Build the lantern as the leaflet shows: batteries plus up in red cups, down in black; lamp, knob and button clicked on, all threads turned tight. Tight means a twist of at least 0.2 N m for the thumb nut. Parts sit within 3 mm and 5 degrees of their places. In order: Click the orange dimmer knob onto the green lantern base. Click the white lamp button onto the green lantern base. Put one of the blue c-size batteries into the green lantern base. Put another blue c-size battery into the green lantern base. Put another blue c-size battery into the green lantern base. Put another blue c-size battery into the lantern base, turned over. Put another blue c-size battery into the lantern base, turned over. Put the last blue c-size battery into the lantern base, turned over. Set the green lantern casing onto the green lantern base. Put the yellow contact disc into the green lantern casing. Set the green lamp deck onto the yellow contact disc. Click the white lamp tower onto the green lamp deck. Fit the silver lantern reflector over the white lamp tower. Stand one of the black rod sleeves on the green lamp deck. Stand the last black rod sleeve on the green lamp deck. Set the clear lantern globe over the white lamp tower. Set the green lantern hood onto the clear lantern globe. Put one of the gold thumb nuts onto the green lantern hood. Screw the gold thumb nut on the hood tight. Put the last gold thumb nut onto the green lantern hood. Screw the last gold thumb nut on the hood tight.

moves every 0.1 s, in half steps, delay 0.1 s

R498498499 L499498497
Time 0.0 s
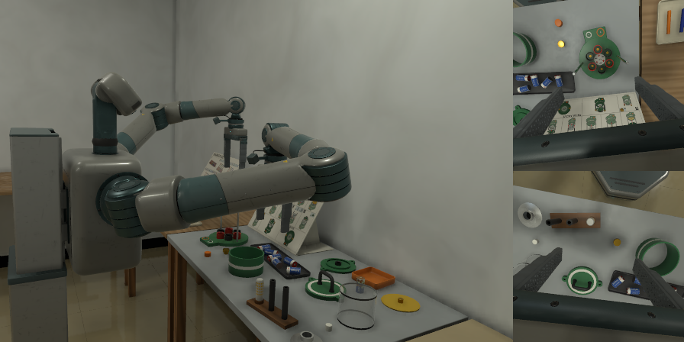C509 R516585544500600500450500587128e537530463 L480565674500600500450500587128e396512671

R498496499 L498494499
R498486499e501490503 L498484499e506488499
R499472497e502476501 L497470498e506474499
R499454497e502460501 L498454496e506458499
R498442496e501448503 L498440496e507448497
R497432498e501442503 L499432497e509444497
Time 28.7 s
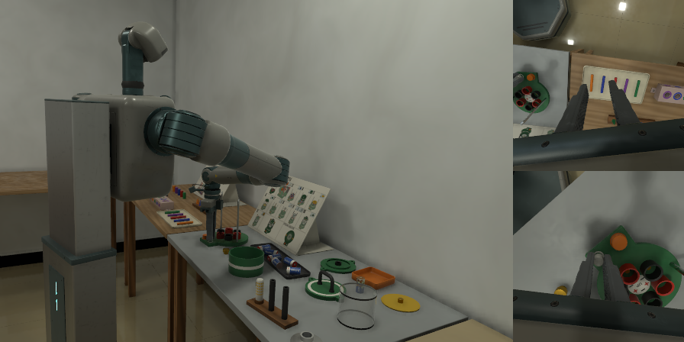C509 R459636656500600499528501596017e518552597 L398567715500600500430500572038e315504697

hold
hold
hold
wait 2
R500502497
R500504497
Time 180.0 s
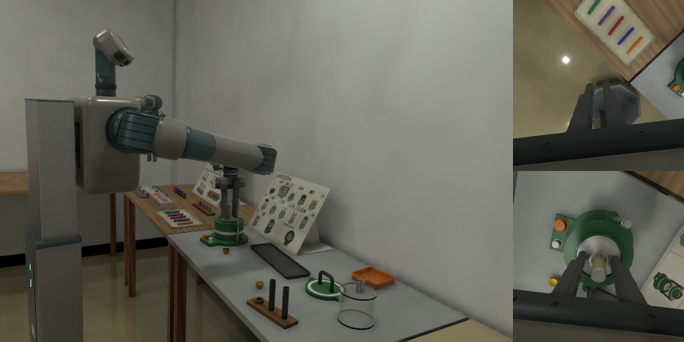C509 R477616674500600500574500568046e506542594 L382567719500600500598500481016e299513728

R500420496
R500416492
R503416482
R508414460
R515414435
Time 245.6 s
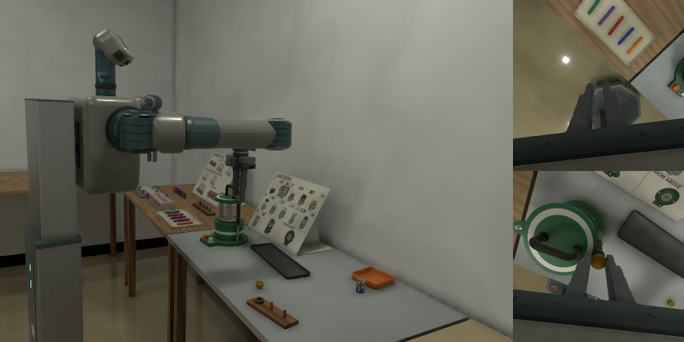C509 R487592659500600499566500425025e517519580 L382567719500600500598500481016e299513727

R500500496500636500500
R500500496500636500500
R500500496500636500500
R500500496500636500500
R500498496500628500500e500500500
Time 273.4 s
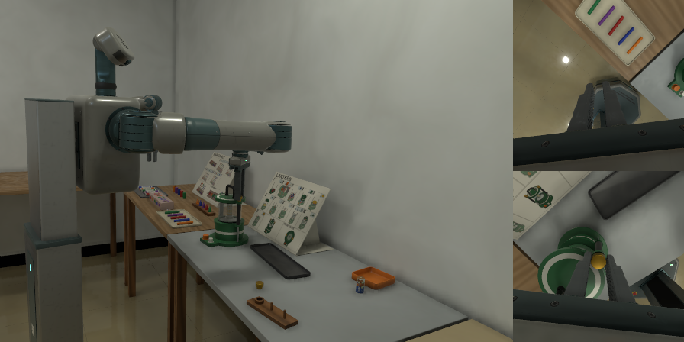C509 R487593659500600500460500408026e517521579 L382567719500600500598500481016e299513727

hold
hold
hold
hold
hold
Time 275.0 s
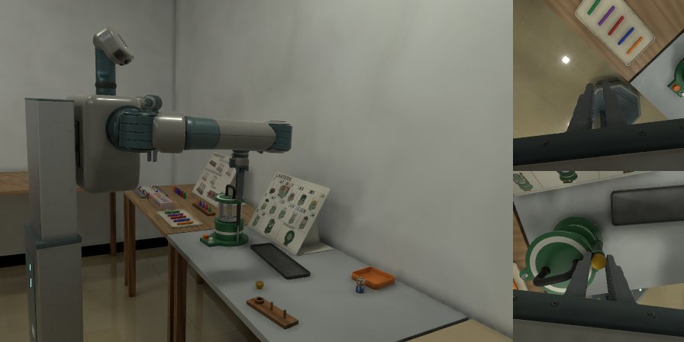C509 R487593659500600500524500403026e517521579 L382567719500600500598500481016e299512727

R500498498500572500500
R500498498500604500500e498500506
R498498496500618500500
R498498498500622498500
R498498498500616500500
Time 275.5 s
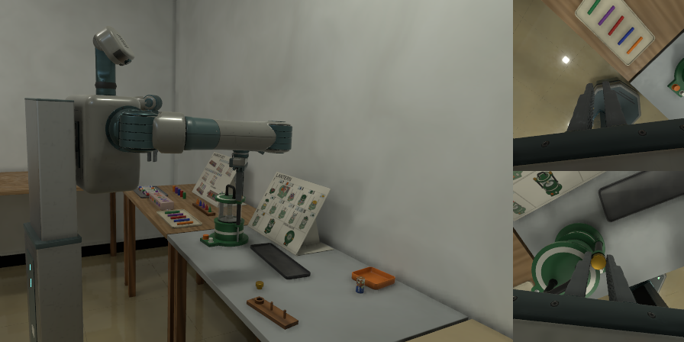C509 R487593659500600500483500402026e517521579 L382567719500600500598500481016e299513727

R500498498500584500500
R500498496
hold
R500498496500506500500
hold
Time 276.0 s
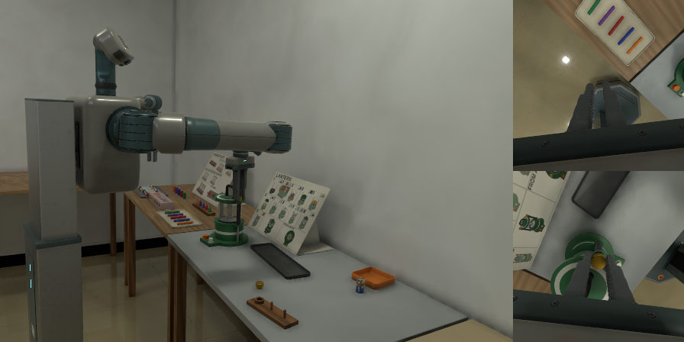C509 R487593659500600500435500424026e517521579 L382567719500600500598500481016e299513727

hold
R500498498500502500513
hold
hold
hold
R498486496
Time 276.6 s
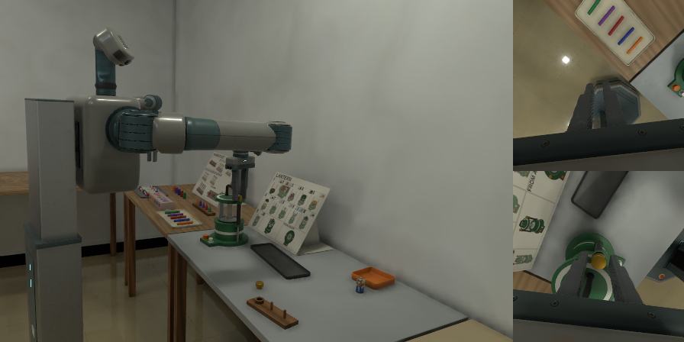C509 R487593659500600500434500425038e517521579 L382567719500600500598500481016e299513727

R498464496
R503448480500494500504
R508446454500482500500
R516464423500470500500
R522490393500460500500
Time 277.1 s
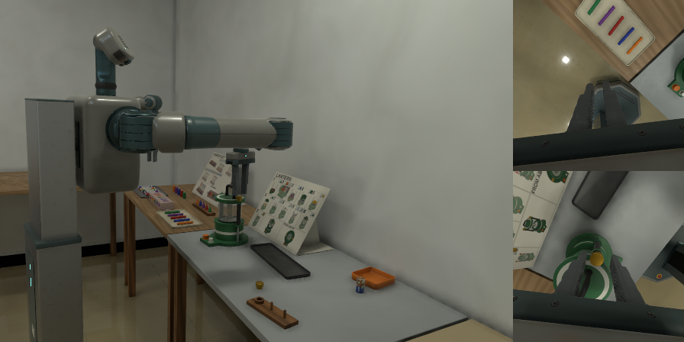C509 R487587657500600500437500423042e518517577 L382567719500600500598500481016e299513727

R526518375500454500500e534510388
R529538369500450500500e532516377
R527550371500450500500
R527554373500450500500
R525556371498450502500
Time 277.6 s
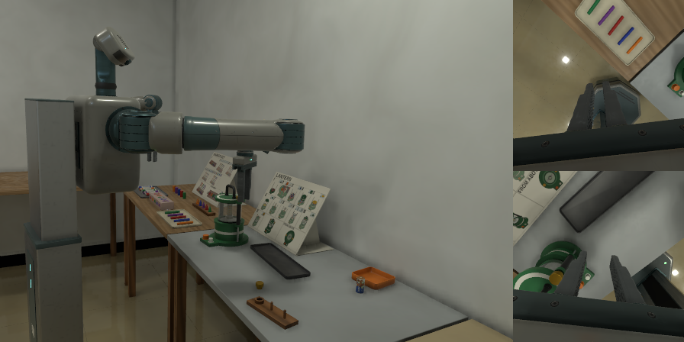C509 R493590633501600501464501407042e524519554 L382567719500600500598500481016e299513727

R527556371498450502500
R527556371498450500500
R527558371498450500500
R527556373500450500500e485516369
R527556371500452500500
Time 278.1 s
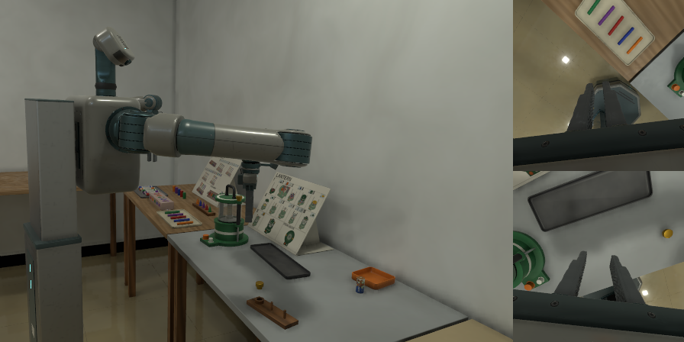C509 R499602608500600500499500400042e526525527 L382567719500600500598500481016e299513727

R527556373500452500500
R527556371498450500500
R527556373498450500500
R527556373500450500500
R524556379500450500500
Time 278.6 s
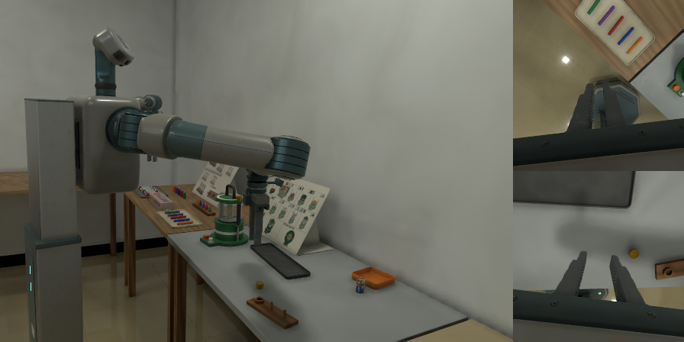C509 R505614582500600500534500406042e519528500 L382567719500600500598500481016e299513727

R522556387500450500500e451498401
R517554411500458498500
R511552442
R505542472
R503526490
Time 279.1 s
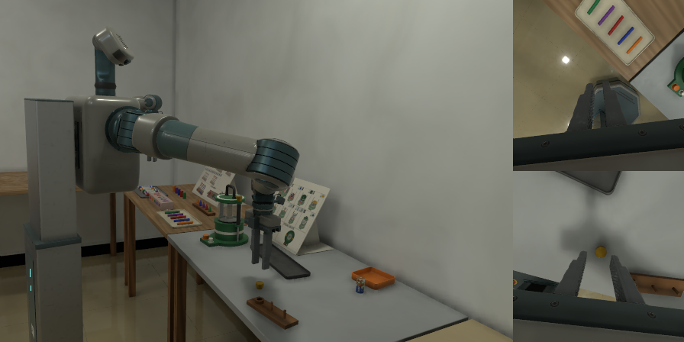C509 R509626561500600501562500421042e510529481 L382566719500600500598500481016e299513727

hold
hold
R498498498500500500500
hold
hold
R498518500
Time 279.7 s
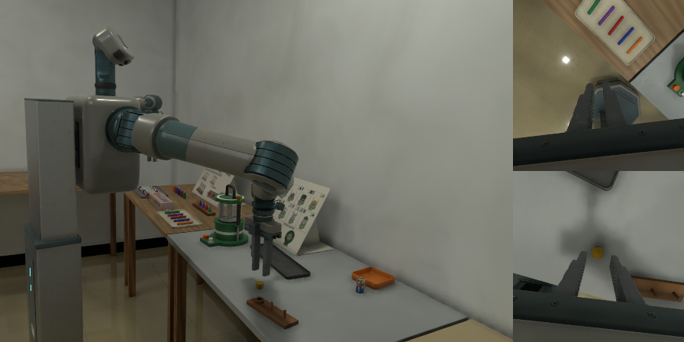C509 R509629559500600500563500422042e510530480 L382567719500600500598500481016e299513727

R496536500
R494550500
R496550500
R498546500500500500500
R498540500
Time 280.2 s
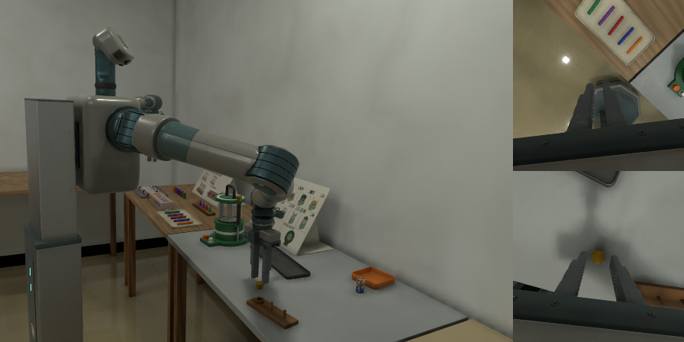C509 R509637560500600500563500422042e511533482 L382567719500600500598500481016e299513727

R498526500
hold
R498502500500500500500
hold
hold
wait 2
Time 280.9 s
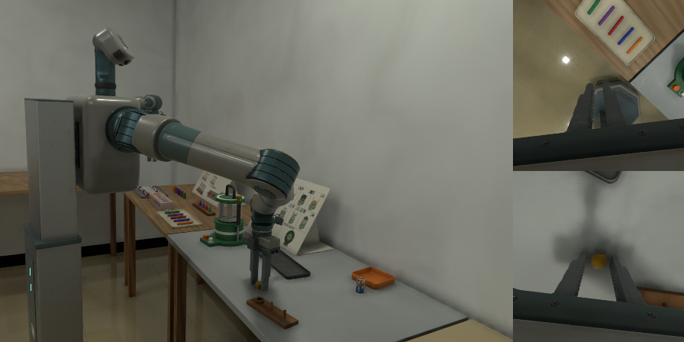C509 R509641560500600500563500422042e511536484 L382567719500600500598500481016e299513727

hold
R500498500
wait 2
R500500500500500500460
R498500500500500500460
R498500500500500500472
hold
R498486500
R498466502
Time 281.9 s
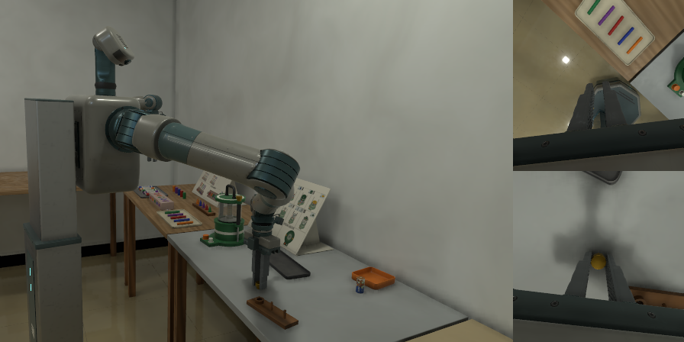C509 R509641560500600500563500422026e511536484 L382567719500600500598500481016e299513727

R495446516500492500500e508476504
R486438537500478500500
R477436563500464500500
R472436583500454500500
R469434593500450500500
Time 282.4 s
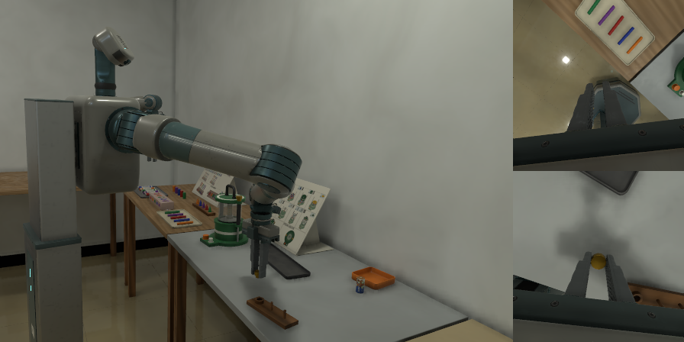C509 R507632565500600500570500429026e513532487 L382566719500600500598500481016e299513727

R467434596500450500500e541482596
R467434598500450500500e541474604
R467434598500450500500
R467434598500450500500
R467434598500452500500
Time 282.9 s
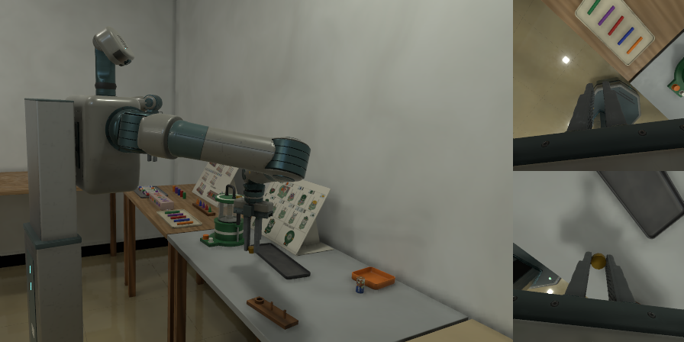C509 R501619585500600500591500458026e521528506 L382567719500600500598500481016e299513727

R467434598500452500500
R467436598500450500500
R469434599500450500500
R467434596502450502500e506458608
R467434596502452502500
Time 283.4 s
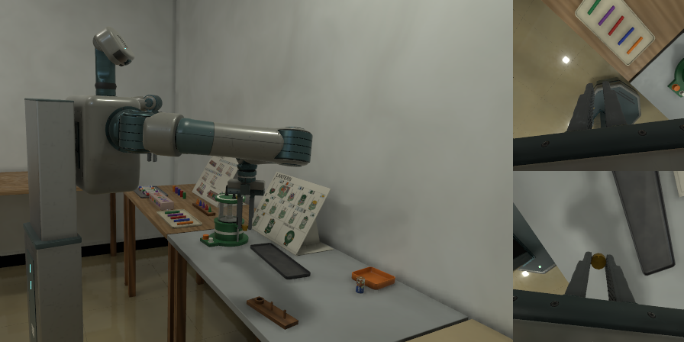C509 R494606606501600499600499492026e526523529 L382567719500600500598500481016e299513727

R467434596502452500500
R467434596500452500500
R469434599502450500500
R467436596500450500500
R469434599502450500500
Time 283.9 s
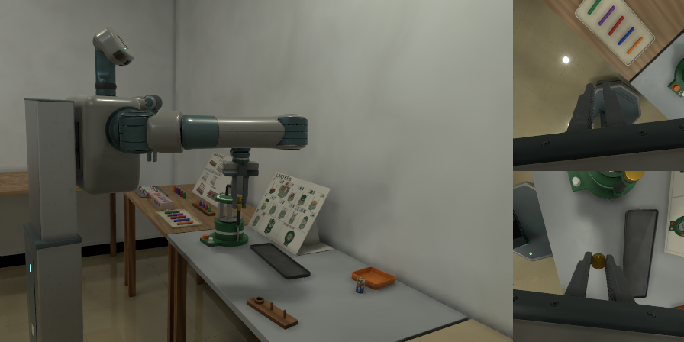C509 R488592626500600500596500527026e525514551 L382567719500600500598500481016e299513727

R467434596502450500500
R467434596502450500500
R467436598502450500500
R467442600502452498500e459466600
R467452604502452498500
